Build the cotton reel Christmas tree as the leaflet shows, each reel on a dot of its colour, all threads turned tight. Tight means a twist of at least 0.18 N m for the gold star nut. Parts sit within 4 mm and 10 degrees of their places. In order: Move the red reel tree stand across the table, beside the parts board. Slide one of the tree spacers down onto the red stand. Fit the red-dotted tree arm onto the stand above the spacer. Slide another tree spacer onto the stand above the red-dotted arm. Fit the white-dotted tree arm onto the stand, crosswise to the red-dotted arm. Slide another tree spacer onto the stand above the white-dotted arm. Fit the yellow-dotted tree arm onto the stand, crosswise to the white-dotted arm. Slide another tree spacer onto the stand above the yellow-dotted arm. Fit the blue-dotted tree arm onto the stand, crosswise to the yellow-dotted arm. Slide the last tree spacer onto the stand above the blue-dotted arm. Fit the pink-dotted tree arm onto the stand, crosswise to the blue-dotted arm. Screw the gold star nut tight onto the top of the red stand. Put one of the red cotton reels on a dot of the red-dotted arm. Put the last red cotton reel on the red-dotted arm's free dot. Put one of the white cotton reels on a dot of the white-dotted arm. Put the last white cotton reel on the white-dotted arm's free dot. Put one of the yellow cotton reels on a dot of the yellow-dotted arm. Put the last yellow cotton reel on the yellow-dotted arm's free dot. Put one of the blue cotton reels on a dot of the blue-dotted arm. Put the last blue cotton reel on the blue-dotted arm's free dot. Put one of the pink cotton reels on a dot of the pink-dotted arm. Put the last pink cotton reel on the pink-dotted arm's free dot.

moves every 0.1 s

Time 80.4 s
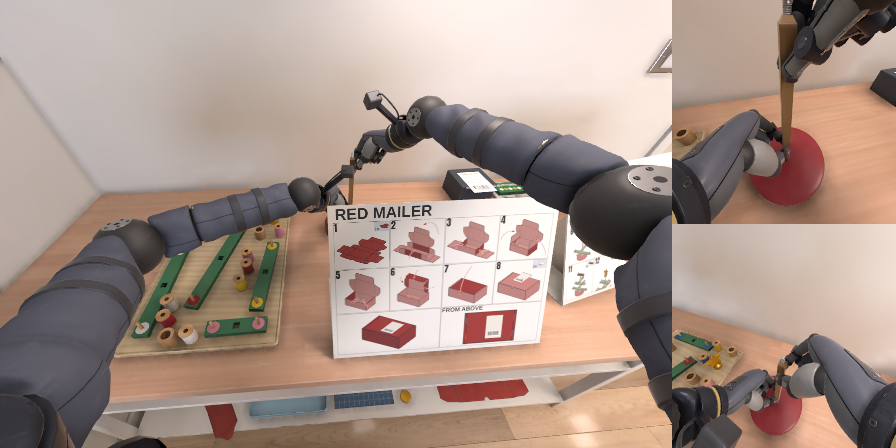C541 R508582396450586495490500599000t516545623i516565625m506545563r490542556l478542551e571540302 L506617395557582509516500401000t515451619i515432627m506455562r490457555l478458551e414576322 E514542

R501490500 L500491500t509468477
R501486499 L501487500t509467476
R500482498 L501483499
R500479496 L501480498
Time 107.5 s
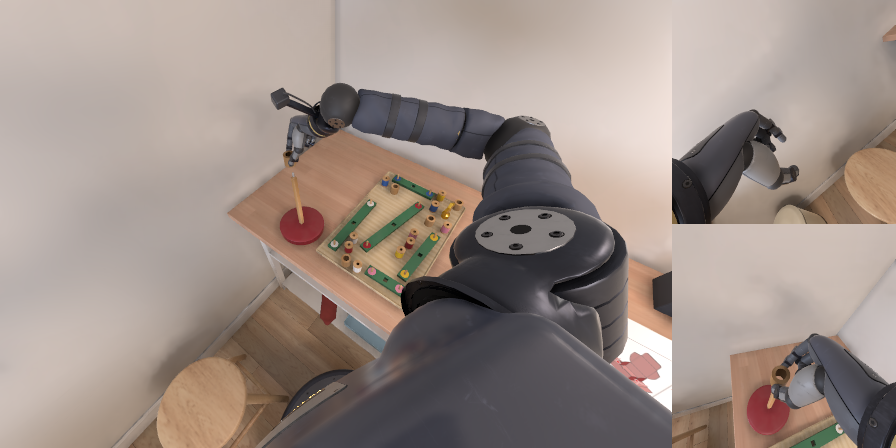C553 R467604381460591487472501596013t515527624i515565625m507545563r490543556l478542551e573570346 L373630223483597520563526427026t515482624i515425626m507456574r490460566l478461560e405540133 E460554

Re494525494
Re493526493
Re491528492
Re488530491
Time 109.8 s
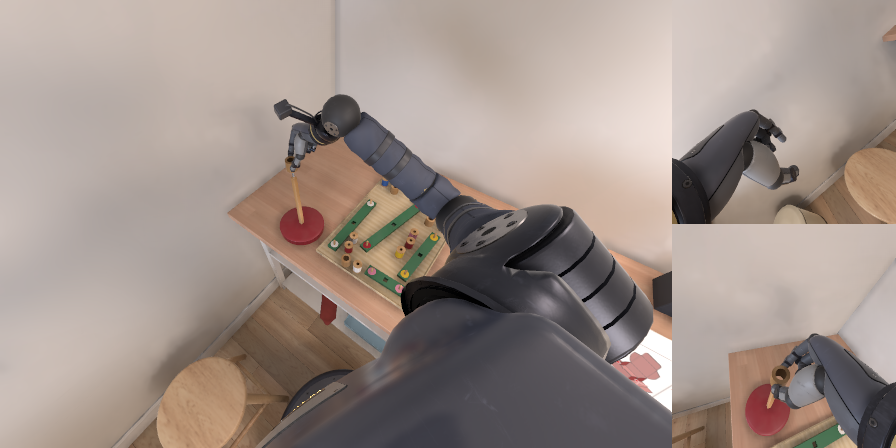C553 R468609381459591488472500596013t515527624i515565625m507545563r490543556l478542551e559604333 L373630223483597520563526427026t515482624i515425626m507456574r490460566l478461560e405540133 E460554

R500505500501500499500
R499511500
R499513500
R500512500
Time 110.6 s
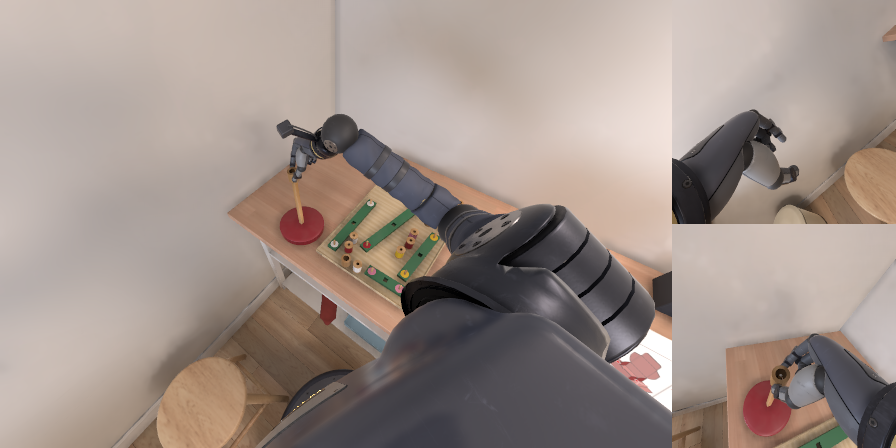C553 R468619381460591489472499596013t515527624i515565626m507545563r490543556l478542551e561607329 L373630223483597520563526427026t515482624i515425626m507456574r490460566l478461560e405540133 E460554

R500525500
R500535500
R500541500
R500544500
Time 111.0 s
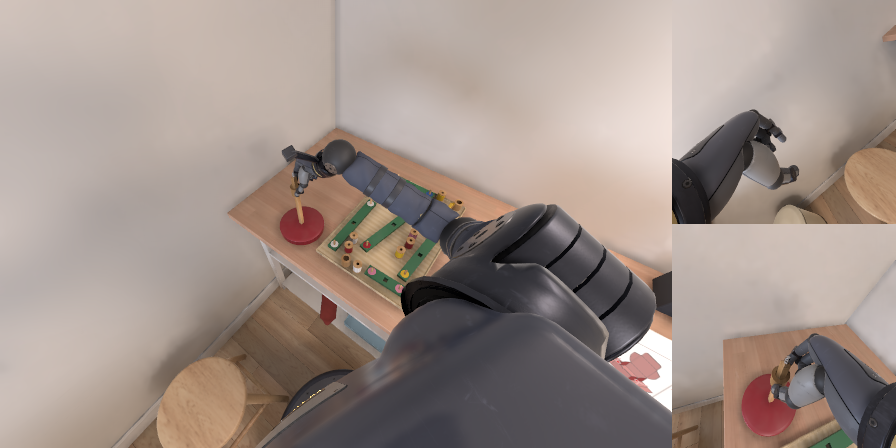C553 R468635382460591489471499596013t515527624i515565626m507545563r490543556l478542551e562611324 L373630223483597520563526427026t515482624i515425626m507456574r490460566l478461560e405540133 E460554

R500545500
R501544500
R501544500
R500543500
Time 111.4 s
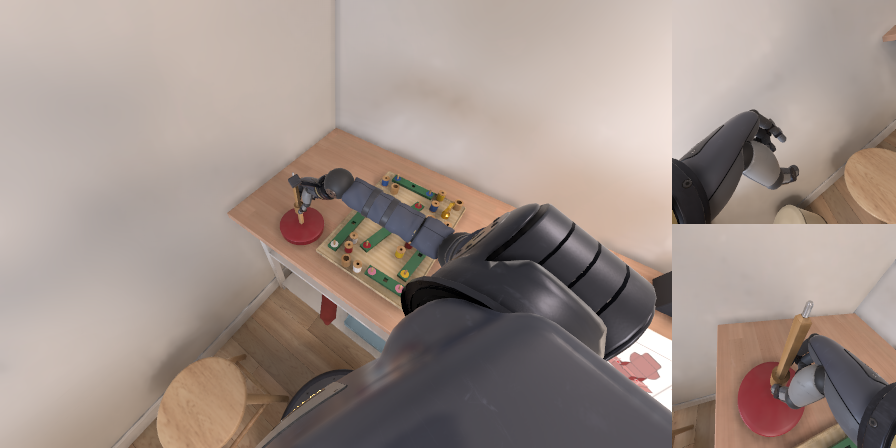C553 R468655382460591489471500596013t515527624i515565626m507545563r490543556l478542551e561615318 L373630223483597520563526427026t515482624i515425626m507456574r490460566l478461560e405540133 E460554

R500538500
R500530500
R500521500
R501513500
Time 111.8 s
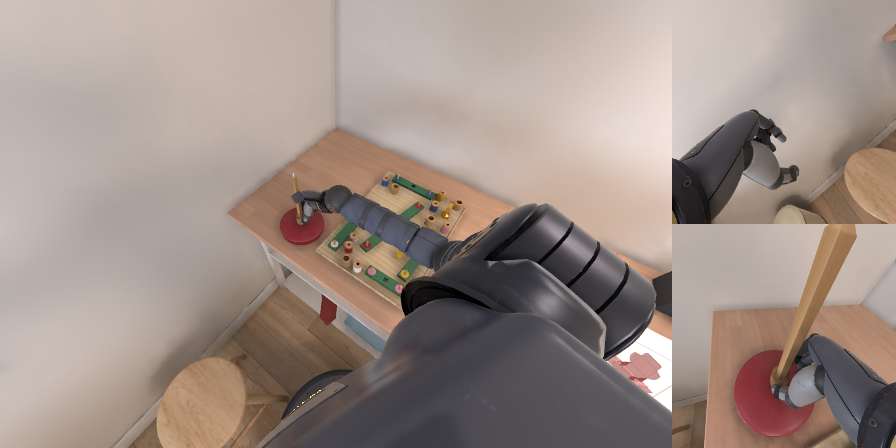C553 R468667382460591489471499596013t515527624i515565626m507545563r490543556l478542551e558618315 L373630223483597520563526427026t515482624i515425626m507456574r490460566l478461560e405540133 E460554

R501506500
hold
hold
Rt502511497i502489497
Rt501504499i501496499
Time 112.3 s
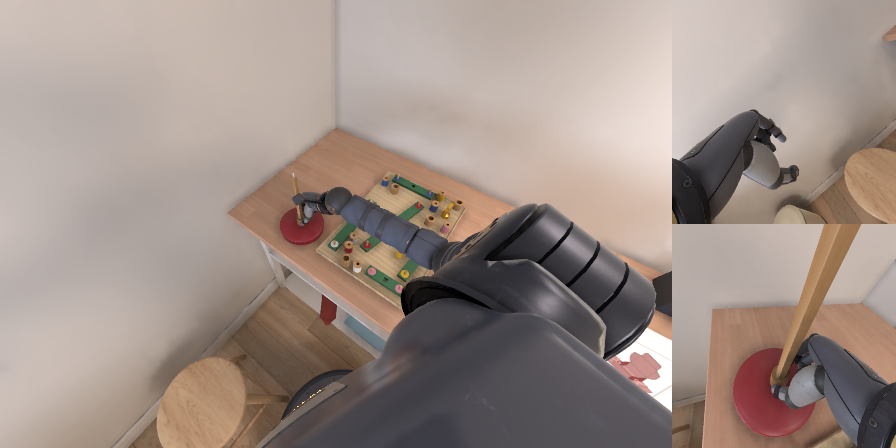C553 R468668382460591489472499596013t515527624i515566626m507545563r490543556l478542551e558618314 L373630223483597520563526427026t515482624i515425626m507456574r490460566l478461560e405540133 E460554

R500499500t500499500i500501500
Rt500498500i500502500
Rt500497500i500503500
Rt500496500i500504500
Rt500493500i500508500m500499505r500498504l501498503
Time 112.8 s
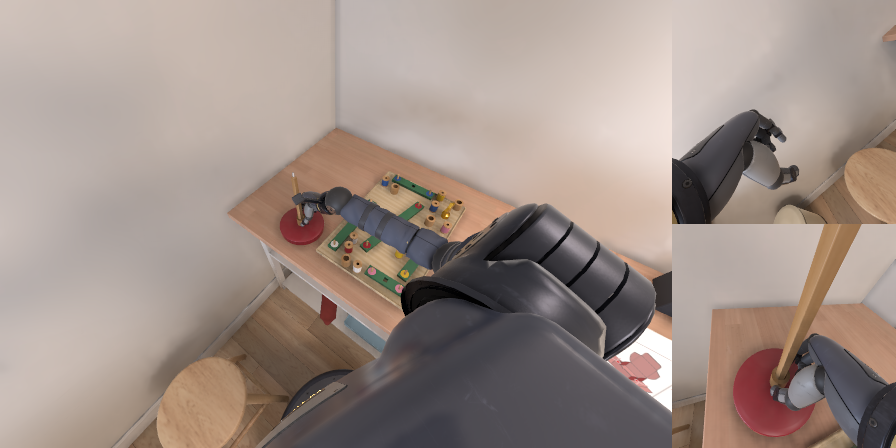C553 R468668382460591489472499596018t515524624i515569626m507545563r490543556l478542551e558618314 L373630223483597520563526427026t515482624i515425626m507456574r490460566l478461560e405540133 E460554

Ri500506500m500498507r500499503l500499503
Rm500498508r500498507l500499504
Rm499500506r500500504l500499502
R500499500m499501504r500500504l501498504
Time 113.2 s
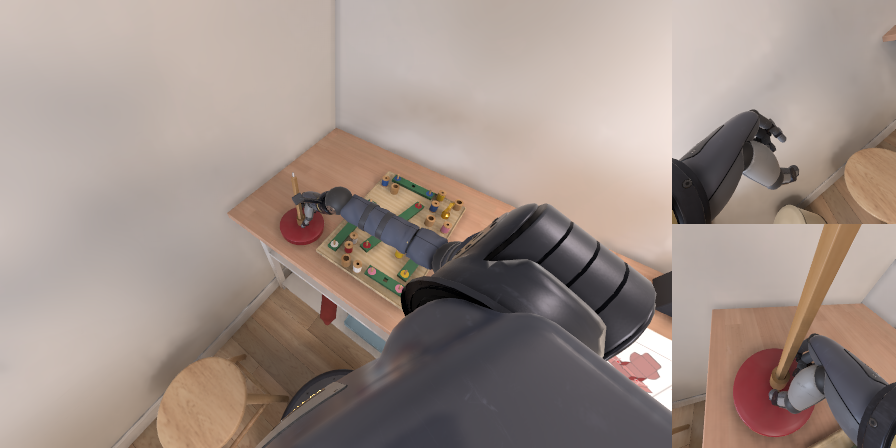C553 R468668382460591489472499596026t515518624i515575626m507543571r490541562l478540555e558618314 L373630223483597520563526427026t515482624i515425626m507456574r490460566l478461560e405540133 E460554

R500493500m500501503r500500502l501499504
R500486500500501500500r500500502
R502478499500504500500m500500501r500500502l500500502
R504471498500508500500r500499501
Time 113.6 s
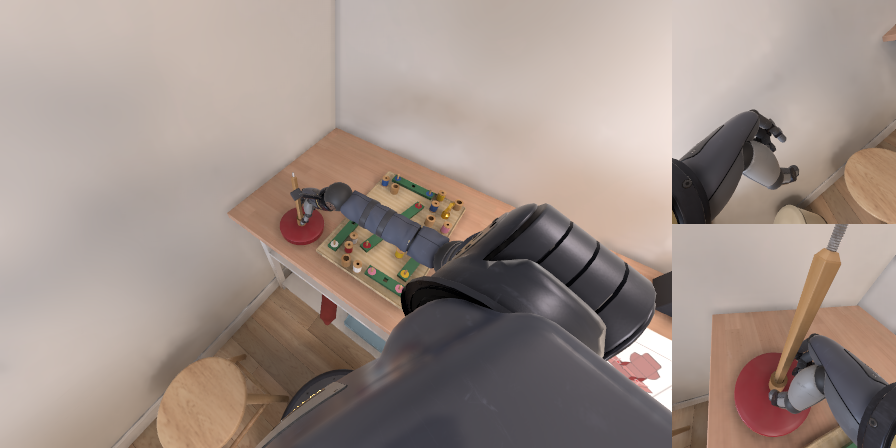C553 R468662381460591490474499597027t515518624i515576626m506543574r490541565l479539559e559618314 L373630223483597520563526427026t515482624i515425626m507456574r490460566l478461560e405540133 E460554

R508469497499515500500r500499501
R512470497499522500500r500499501
R516471497500527500500e491510485
R519473497500528500500
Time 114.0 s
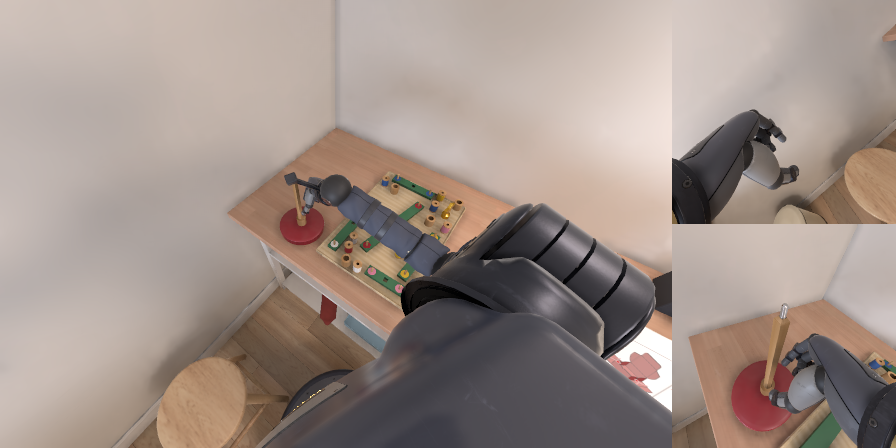C553 R473649381458591502505500600026t515518624i515576626m506543574r490540566l479539560e557622309 L373630223483597520563526427026t515482624i515425626m507456574r490460566l478461560e405540133 E460554

R521476498500528500500
R523479498500529500500
R525482498500529500500
R526484498500528500500
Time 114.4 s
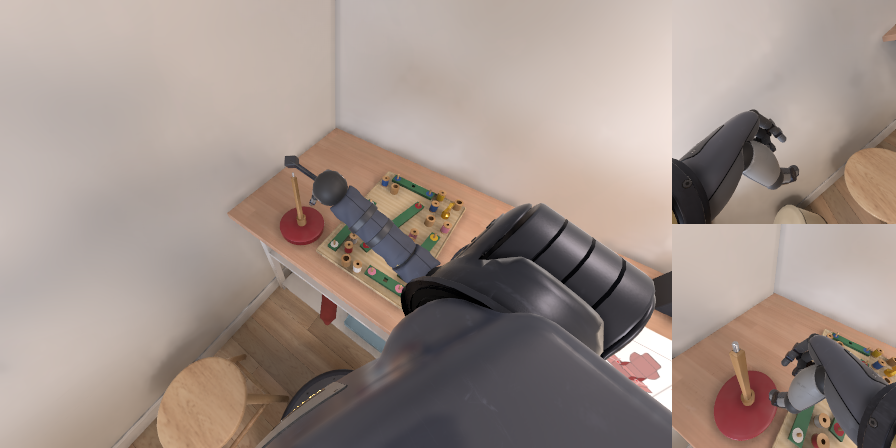C553 R484639381462591520547500588027t515518624i515576626m506543574r490540566l479539560e551626303 L373630223483597520563526427026t515482624i515425626m507456574r490460566l478461560e405540133 E460554

R528486499500528499500e485504497
R531489499500528499500e486502499
R533492500500528500500e487502498
R534495500500528500500e486502497
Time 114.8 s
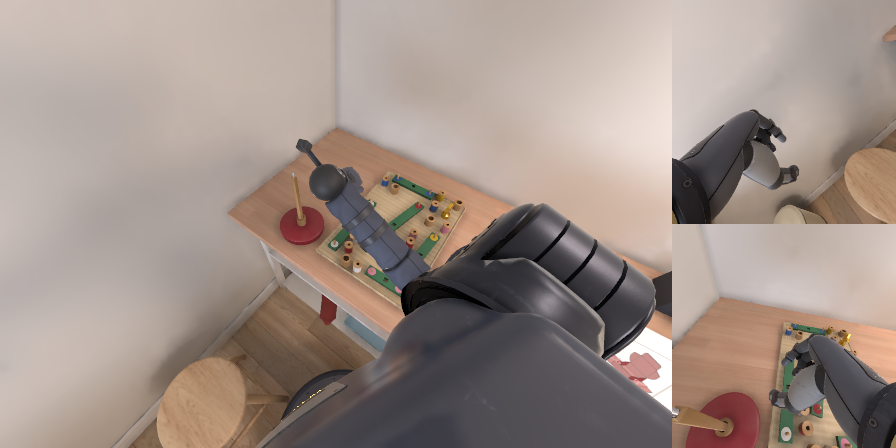C553 R498634381474590534579500561027t515518624i515575626m506543574r490540566l479539560e545627301 L373630223483597520563526427026t515482624i515425626m507456574r490460566l478461560e405540133 E460554

R536499500500529500500e479504492
R536504500499529499500e479504492
R535508500499528499500
R534511501500528499500
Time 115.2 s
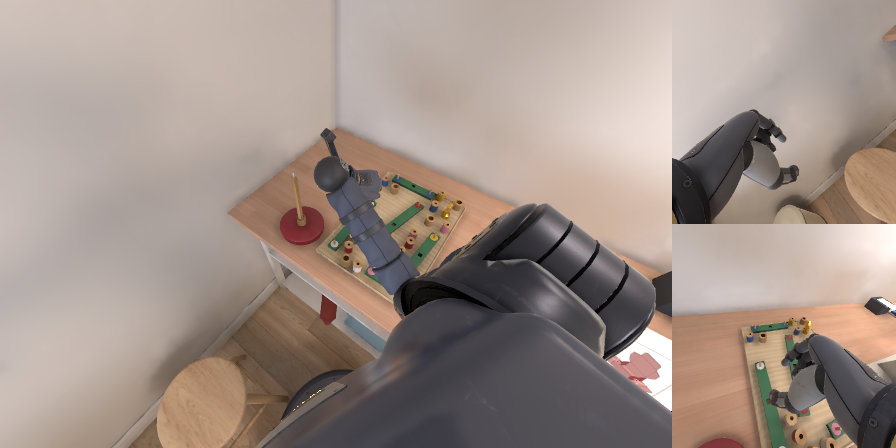C553 R515634381491591541598500522027t515518624i515575626m506543574r490540566l479539560e538628299 L373630223483597520563526427026t515482624i515425626m507456574r490460566l478461560e406540133 E460554

R533516501500528500500
R531519501500528500500
R527521501500528499500
R524524501500528499500
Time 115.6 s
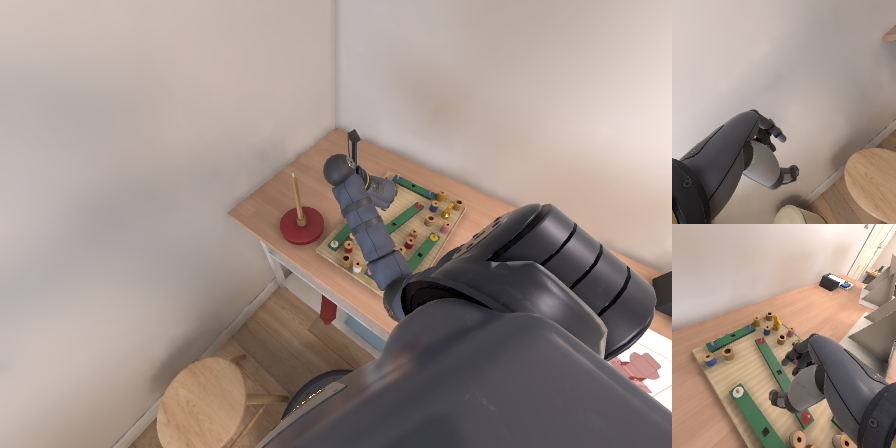C553 R529643382509590542598500479027t515518624i515576626m506543574r490540566l479539560e532628299 L373630223483597520563526427026t515482624i515425626m507456574r490460566l478461560e405540133 E460554

R521527501501528500500
R519530501501528500500
R518532502500528499500
R516532502500526500500
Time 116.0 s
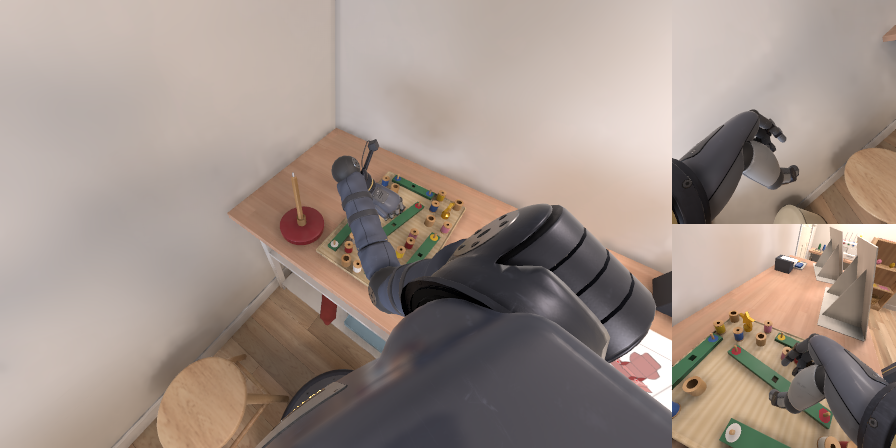C553 R539656382527590535580500440027t515518624i515575626m506543574r490540566l479539560e524625305 L373630223483597520563526427026t515482624i515425626m507456574r490460566l478461560e405540133 E460554

R511527501500519500500
R507521500500512500500
R504511499500506500500
R501503499500502500500
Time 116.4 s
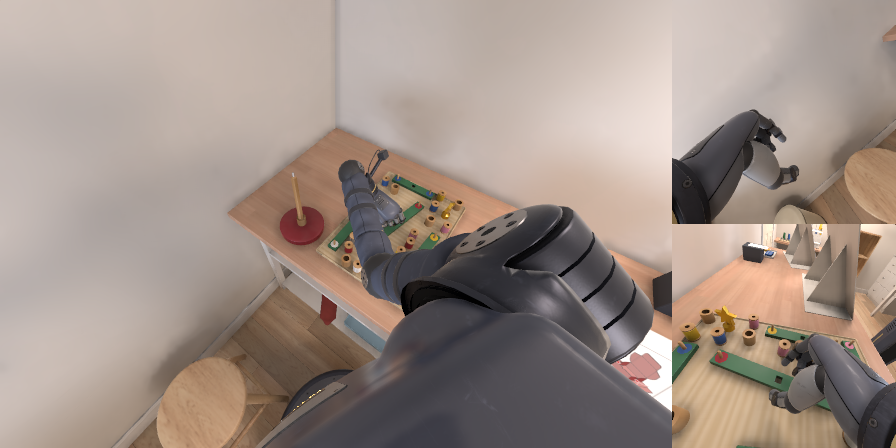C553 R542665382533590528565499424027t515518624i515575626m506543574r490540566l479539560e521622310 L373630223483597520563526427026t515482624i515425626m507456574r490460566l478461560e405540133 E460554

hold
hold
hold
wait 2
R503506499
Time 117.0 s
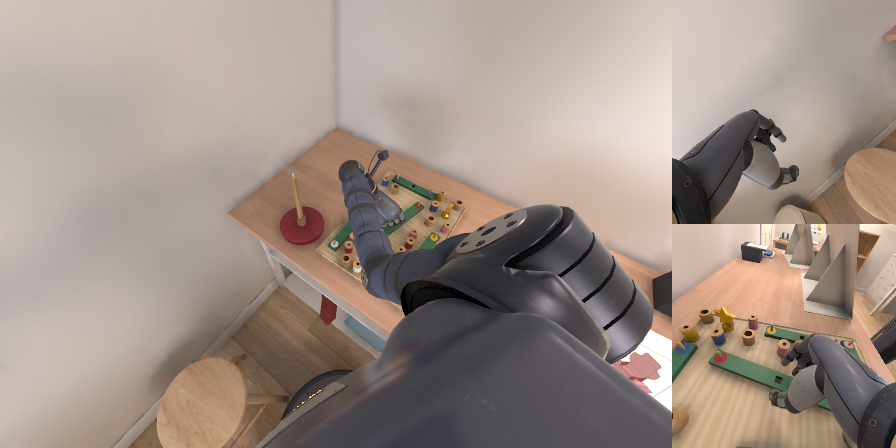C553 R542665382533590528565499424027t515518624i515575626m506543574r490540566l479539560e521622310 L373630223483597520563526427026t515482624i515425626m507456574r490460566l478461560e405540133 E460554

R505513498
R505517497
R504519498
R502516498
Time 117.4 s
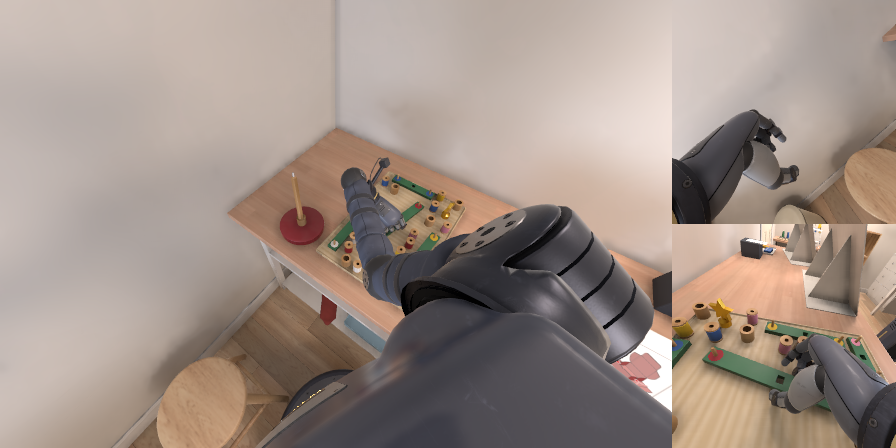C553 R544671381534590528565499424027t515518624i515575626m506543574r490540566l479539560e522623309 L373630223483597520563526427026t515482624i515425626m507456574r490460566l478461560e405540133 E460554

R500511499
R499506500
hold
hold
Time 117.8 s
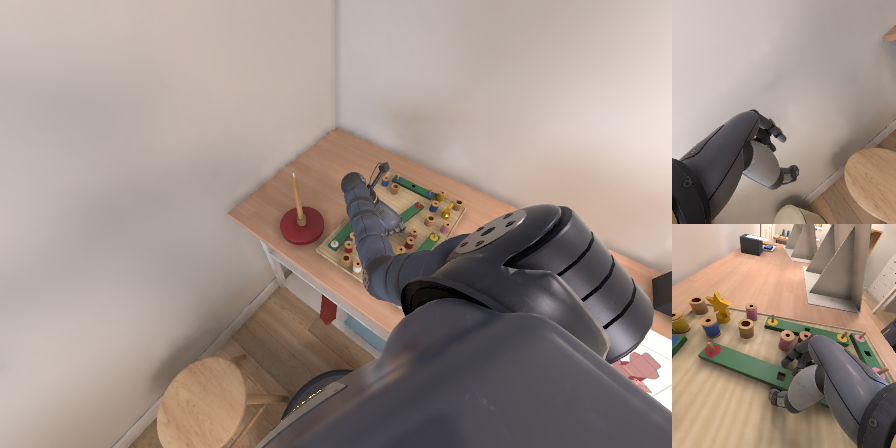C553 R544675381534590528565500424026t516518624i515575626m506543574r490540566l479539560e522623309 L373630223483597520563526427026t515482624i515425626m507456574r490460566l478461560e405540133 E460554

Rt499500500
Rt499504500i500495500
Rt499505500i500494500
Ri500494500
R501501500t499505500i500493500
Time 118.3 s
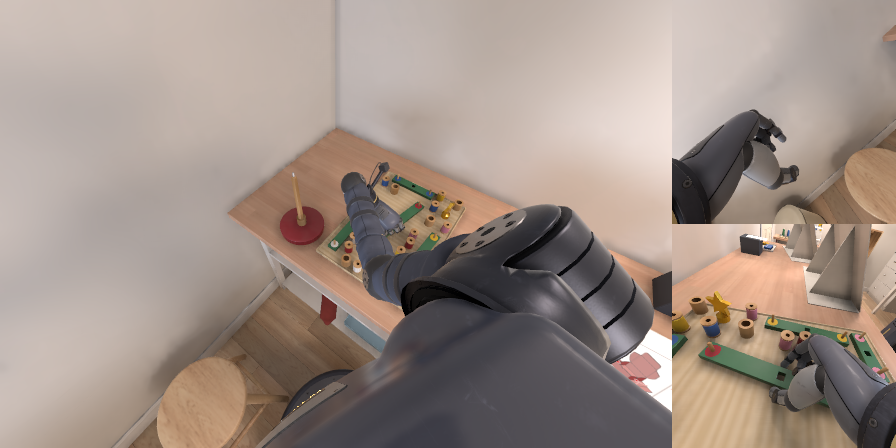C553 R544675381533590528565500424020t516522625i515571626m506543574r490540566l479539560e522623309 L373630223483597520563526427026t515482624i515425626m507456574r490460566l478461560e405540133 E460554

Rt499505500i500493500
Rt499505500i500493500
Rt499501500i500496499
Rt500511497i501487496m500500499r500500499l500500499
Rt501521494i503478492m500500497r500500497l501500497
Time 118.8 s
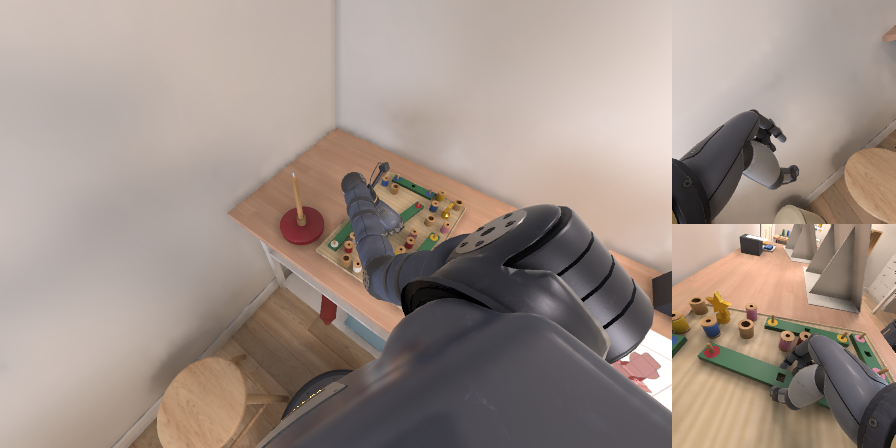C553 R544675381534590528565500424017t516523625i515567626m506543574r490540566l479539560e522623309 L373630223483597520563526427026t515482624i515425626m507456574r490460566l478461560e405540134 E460554

Rt502528490i504473489
R500501500500500500500t502528491m500500497r500500497
Rt502528491m500500497r500500497l501500497
R500500500i505474490m500500497
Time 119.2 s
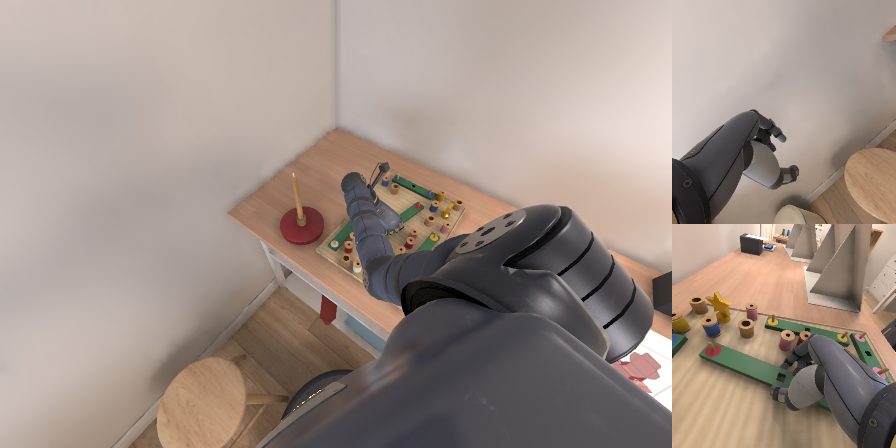C553 R544675381533590529565500424015t516524624i515565625m506544570r490540562l479539556e522623309 L373630223483597520563526427026t515482624i515425626m507456574r490460566l478461560e405540133 E460554

R500493500500499500500m500500497r500500497
R499485498500498500500t501524493i504477492m500500497r500500497l500500498
R493478492500492500500t501516496i501484495m500500497l500500498
R486474484500485500500t502514497i500486496m500500497r500501497
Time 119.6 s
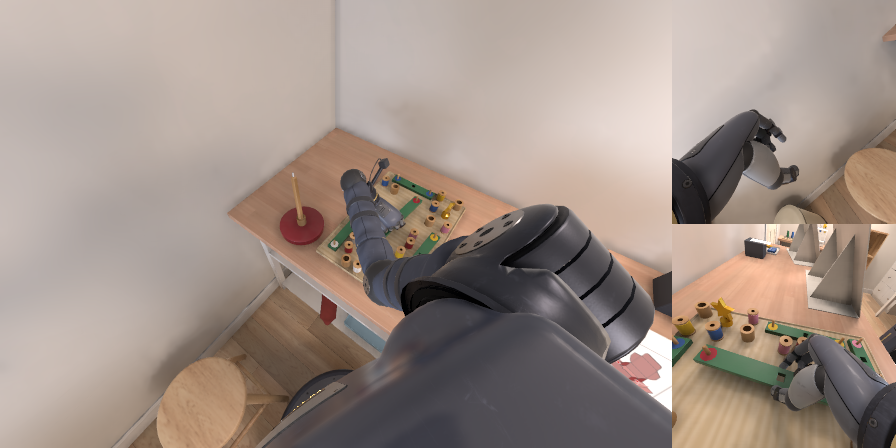C553 R543669379531590530569500428015t514524624i516566625m506544566r491540559l479539553e523625305 L373630223483597520563526427026t515482624i515425626m507456574r490460566l478461560e405540133 E460554

R479470476500479500500t503517496i502483495m500500497l500501499
R474468472500475500500t503520495i502481494m500501498l500501499e512513457
R471470471501473500500t503523493i503478492m500501498r499501499e516511459
R470473471500473500500t503526492i504476491m500501499l500501499e516508463
